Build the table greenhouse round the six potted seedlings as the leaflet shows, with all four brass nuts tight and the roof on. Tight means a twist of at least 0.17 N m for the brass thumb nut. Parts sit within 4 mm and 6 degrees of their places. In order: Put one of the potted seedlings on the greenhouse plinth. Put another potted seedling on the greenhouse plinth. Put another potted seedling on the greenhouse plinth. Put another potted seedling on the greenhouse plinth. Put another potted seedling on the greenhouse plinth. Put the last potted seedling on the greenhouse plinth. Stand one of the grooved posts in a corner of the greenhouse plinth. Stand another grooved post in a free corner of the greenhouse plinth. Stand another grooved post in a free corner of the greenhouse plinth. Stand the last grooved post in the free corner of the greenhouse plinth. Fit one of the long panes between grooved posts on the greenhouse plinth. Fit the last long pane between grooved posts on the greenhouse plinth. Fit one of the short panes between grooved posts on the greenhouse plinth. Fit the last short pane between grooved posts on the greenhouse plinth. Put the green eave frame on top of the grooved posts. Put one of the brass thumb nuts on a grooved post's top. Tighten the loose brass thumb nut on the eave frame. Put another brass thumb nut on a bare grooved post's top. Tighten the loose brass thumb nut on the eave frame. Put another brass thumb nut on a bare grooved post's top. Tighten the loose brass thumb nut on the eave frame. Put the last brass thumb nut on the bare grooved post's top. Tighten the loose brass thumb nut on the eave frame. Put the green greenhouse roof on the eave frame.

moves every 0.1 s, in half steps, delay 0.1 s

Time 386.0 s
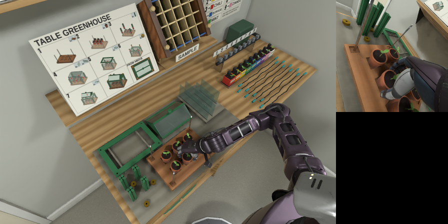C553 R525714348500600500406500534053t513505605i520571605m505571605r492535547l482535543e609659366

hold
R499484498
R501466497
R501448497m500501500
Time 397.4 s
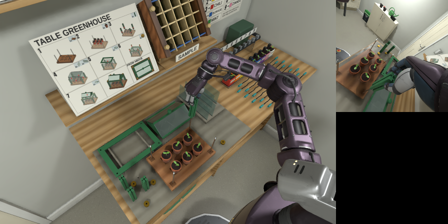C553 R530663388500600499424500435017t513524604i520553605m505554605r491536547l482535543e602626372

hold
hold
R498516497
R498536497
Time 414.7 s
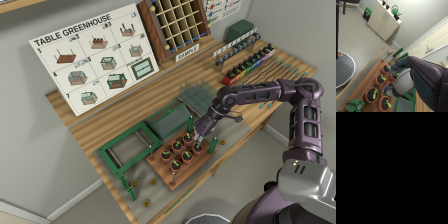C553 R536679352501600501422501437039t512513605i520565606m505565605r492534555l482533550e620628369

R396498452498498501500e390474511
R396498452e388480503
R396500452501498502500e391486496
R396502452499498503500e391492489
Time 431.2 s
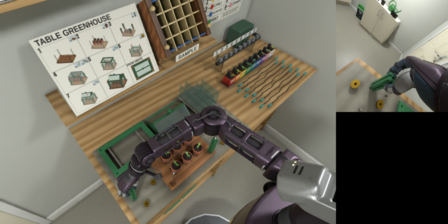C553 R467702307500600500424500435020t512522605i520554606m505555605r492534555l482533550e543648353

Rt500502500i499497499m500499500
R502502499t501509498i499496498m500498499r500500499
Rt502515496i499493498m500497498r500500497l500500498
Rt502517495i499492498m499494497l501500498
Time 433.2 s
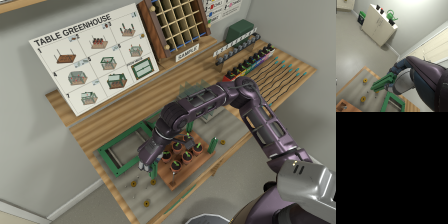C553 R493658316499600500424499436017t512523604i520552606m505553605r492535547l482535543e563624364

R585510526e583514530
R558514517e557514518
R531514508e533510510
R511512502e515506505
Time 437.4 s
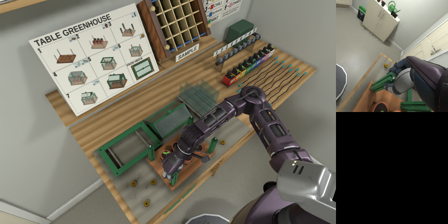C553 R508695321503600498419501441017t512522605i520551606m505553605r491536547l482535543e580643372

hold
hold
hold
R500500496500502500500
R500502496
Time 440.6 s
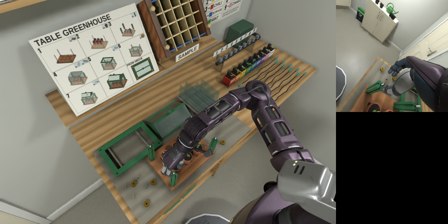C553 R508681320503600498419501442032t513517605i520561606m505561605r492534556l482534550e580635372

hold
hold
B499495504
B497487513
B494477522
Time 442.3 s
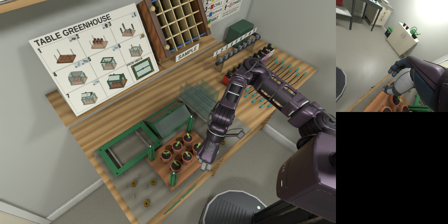C553 R542681328504600499452501412032t513517605i520561606m505561605r492534556l482533550e585635404

B493471528
B495479519
B498489510
hold
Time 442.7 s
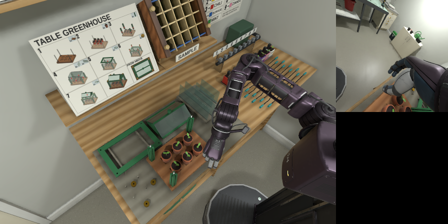C553 R547681330504600500459501409032t513517605i520561606m505561605r492534556l482533550e584635410

hold
hold
hold
R503500505t500502500i500497500m500499500
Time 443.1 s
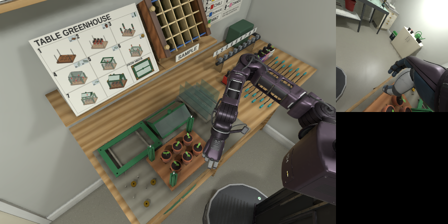C553 R547681330504600500459502409032t513517605i520561606m505561605r492534556l482533550e584635411

R498500523500504500500t500506500i500494500m500495500
R496500545500506500500
R494498575501510502500t500503499i500497499m500499499
R493500597501512502500t500507498i499496499m500497499r500500499l501500499
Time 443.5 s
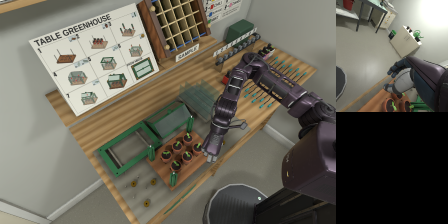C553 R546681337504600499456501410022t513522605i520556606m505557605r492534556l482533550e587636414

R491500608501514502500t500501500i499500500m500498500r500500499l501500500
R492502610501516502500i500501500r501500500
R491502608503516501500r500500501e568502532
R490502606503514501500
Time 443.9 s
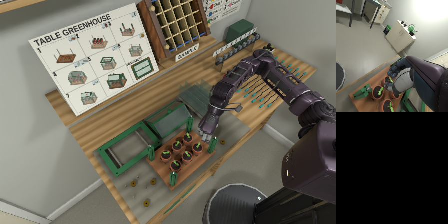C553 R545682359502600499447501415019t513524604i520555605m505555605r492534555l483533550e602639423

R490502606501514502500
R491504608501514502500
R492504610501514502500
R491506608502516499500
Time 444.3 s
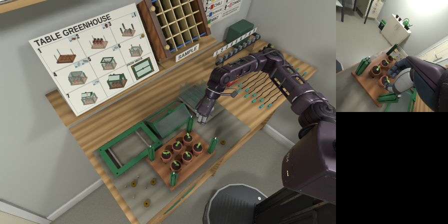C553 R543682381502600499439500421020t513523605i520556605m505555605r492534556l483533550e614640428

R491508608502516499500
R490510606501514502500e524504504
R490512606501514502500e517504504
R490516606503514501500e508504502
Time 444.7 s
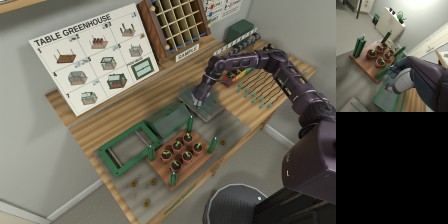C553 R541684403501600499431500427020t513523605i520556605m505555605r492534556l483533550e620642429

R491522605503514501500e500508500
R491528601501514502500e494510499
R493534578501512502500
R496538553503508501500
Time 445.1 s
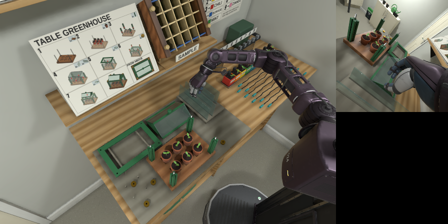C553 R540689424500600499425500434020t513523605i520556605m505555605r492534556l483533550e620643429

R497532525503504501500
R500520507
R501510497
R501502497
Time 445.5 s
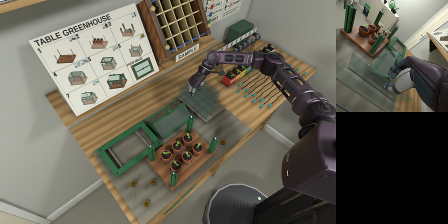C553 R539695430500600499423500436020t513523605i520556605m505555605r492534556l483533550e619646429

hold
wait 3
R500508496t500506500i500496500m500495500
R497518495500498500500
R497526495i500496500m500495500
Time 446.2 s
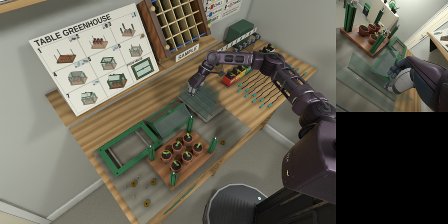C553 R539696430500600500423500436018t513524605i520555605m505554605r492534556l483533550e619646429

R498528497t500505500i500495500m500495500
R501524497t500505500m500495500
R502516496t500505500i500495500m500495500
R502508496501500502500t500505500i500495500m500495500
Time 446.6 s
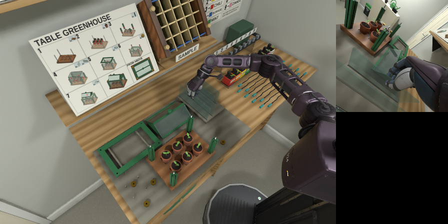C553 R539701429500600500424500436005t513531605i520549605m505548605r492534556l483533550e617649428

Rt500501500i500495500m500499500
Rt500502499i500496500m500499499
Rt501509497i499498499m500496498r500500499l500500499
Rt502517494i498496498m500493497r500500497l500500498
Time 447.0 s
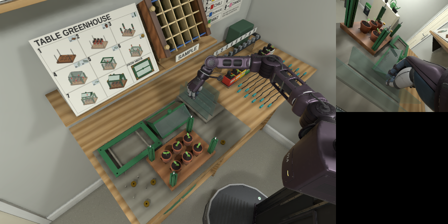C553 R539702429499600500423500436001t512532605i521545606m505545606r492534556l483533550e618649428

Rt502521491i498493496m499491495
Rt502519492i498492496l501500498
Ri498491496m499490495r500500498l501500498
Rr500500498
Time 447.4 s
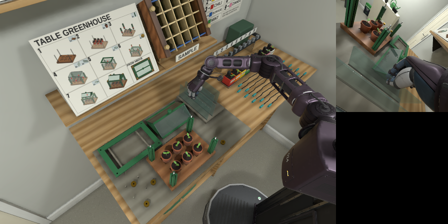C553 R539702429500600500424500436000t512535604i520545605m505545605r492533553l483533548e618649428

Rr500500498l500500498
hold
Ri498492497r500500498l500500498
hold
hold
Rm498492496r500501498l501499502
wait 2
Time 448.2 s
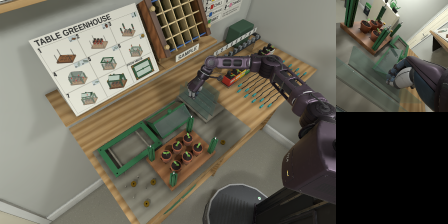C553 R539702429500600500424500436000t513535604i519545605m506545605r492534549l483532546e618649428

Rl501499502
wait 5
R501484497
R501466497
R499440498
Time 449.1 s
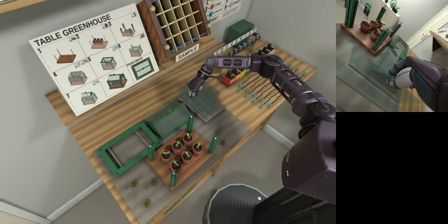C553 R539701429500600500424500435000t513535604i519545605m506545605r492534549l483531548e618649428

R501418497
R501400497
R500388496
R498384489500506500500e494452499
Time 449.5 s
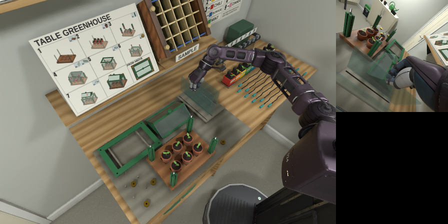C553 R539684429500600500423500436000t513535604i519546605m506545605r492534549l483531548e619644429

R492388477500514500500e496452498
R482404457500530500500e501456497
R472422437500544500500
R466446424500554500500
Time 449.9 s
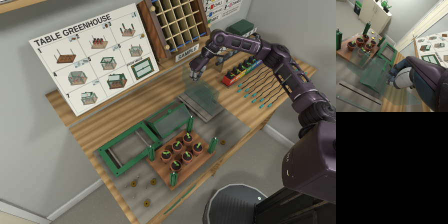C553 R536664424500600500415500447000t513535604i519546605m506545605r492534549l483531548e618635428

R464464421500556500500
R463478419500558500500
R463484419498558501500
R464490421498558501500e458466479
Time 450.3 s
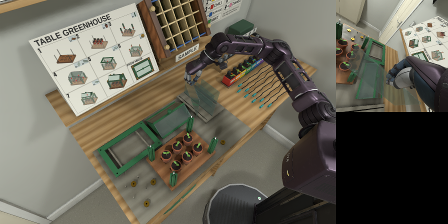C553 R528657409500600501401501483000t513535604i519546605m506545605r492534549l483531548e615629427

R464494421498558501500e449464473
R464496421500556500500e439458463
R464498418501556502500e433446450
R464500418501558502500e431434437
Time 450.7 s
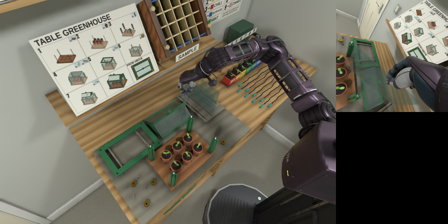C553 R521656394500600500402500522000t513535604i519546605m506545605r492534549l483531548e605622421

R465500420499558503500e429430422
R464500421498558501500e427434409
R465504423500556500500e429440396
R470506434500548500500e442454402
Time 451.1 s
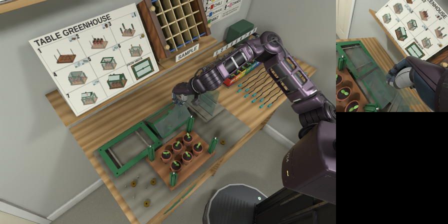C553 R513657378500600500419500558000t513535604i519546605m506545605r492534549l483531548e590609407

R478506447501538502500e456468416
R488506467501524502500e473480443
R495508482500514500500e486488466
hold
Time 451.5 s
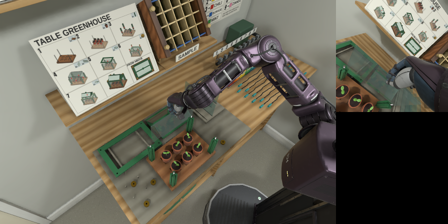C553 R509659370500600501434499575000t513535604i519546605m506545605r492534549l483531548e580602390

hold
R501498497
hold
hold
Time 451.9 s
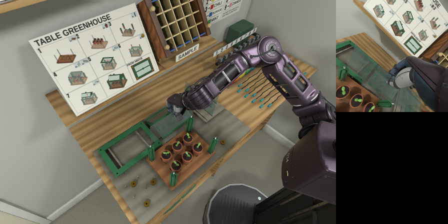C553 R508659369500600500436500576000t513535604i519546605m506545605r492534549l483531548e580601388

hold
R503516498503498505500e503494498
R504532500504496510500e503492493
R503534498503496508500e501494494
R503524498503496505500
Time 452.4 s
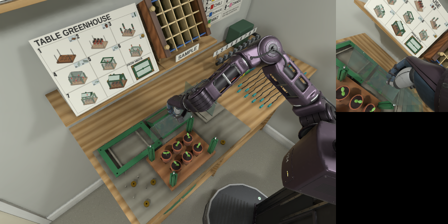C553 R509663369497600502435497576000t513535604i519546605m506545605r492534549l483531548e580600388

R502512499502498503500
hold
hold
R502498496
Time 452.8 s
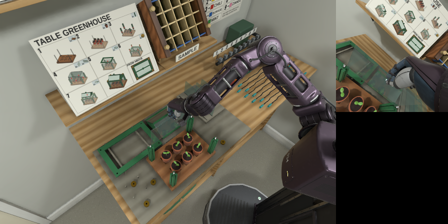C553 R509666370494600503434494575000t513535604i519546605m506545605r492534549l483531548e580600388

hold
hold
hold
hold
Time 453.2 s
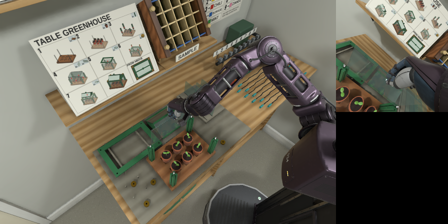C553 R509666370495600503434494575000t513535604i519546605m506545605r492534549l483531548e580600388

hold
R502500496
R501502494501500502500
R501504494
R501508494
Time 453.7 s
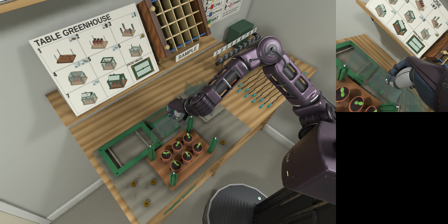C553 R509666370494600503434494575000t513535604i519546605m506545605r492534549l483531548e580600387

R503508498
R504508500
R503506501
R502508499502500499500
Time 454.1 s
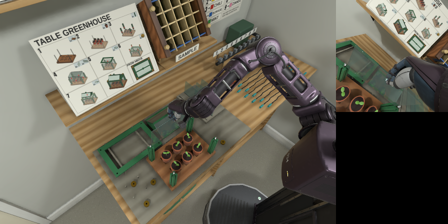C553 R509668369494600503434493575000t513535604i519546605m506545605r492534549l483531548e579601388

R500508496503500498500
R497508492503500498500
R497506492
R500502496502500499500
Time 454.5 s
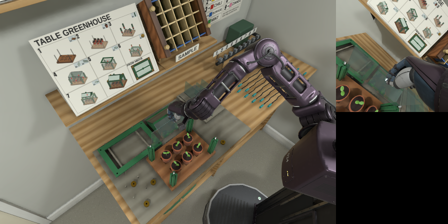C553 R509670369495600505434493574000t513535604i519546605m506545605r492534549l483531548e578602387

R501500497
hold
hold
R502518496
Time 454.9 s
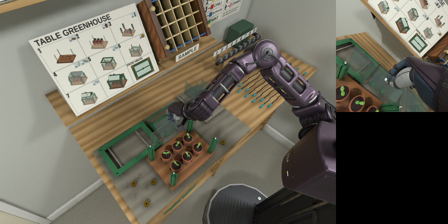C553 R508671369496600505434493574000t513535604i519546605m506545605r492534549l483531548e577602386

R502542496
R503566498
R502578499502500499500
R501578497e474556507
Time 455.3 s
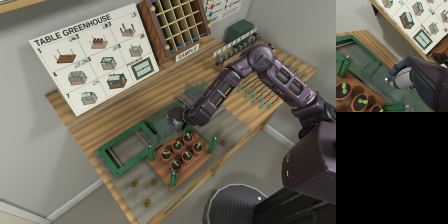C553 R508680369496600505433493574000t513535604i519546605m506545605r492534549l483531548e575606387

R501572497
R502554499501500502500
R503536498
hold
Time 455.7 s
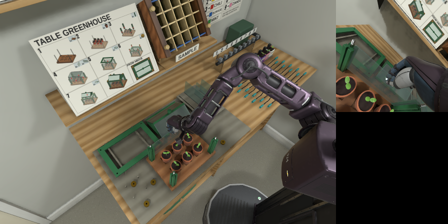C553 R508694369496600506433493574000t513535604i519546605m506545605r492534549l483531548e570616387

R502504496
hold
hold
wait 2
R502502499
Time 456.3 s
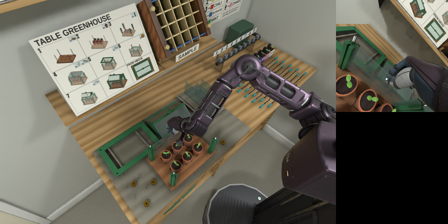C553 R508695369496600506433492574000t513535604i520546605m506545605r492534549l483531548e570618387

R502506499
R502510499
R501508497
hold
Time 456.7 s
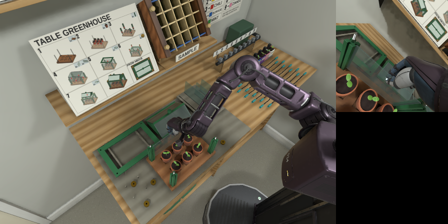C553 R508697369496600506433492574000t513535604i519546605m506545605r492534549l483531548e569619387

hold
R501500497t501511496i499495498m499495498l500499501
R501498497t500502500i500499500m500499500l500500501
R501496497t500498500i500502500m500502500l500501500
Rt500496500i500504500m500504500l500501499
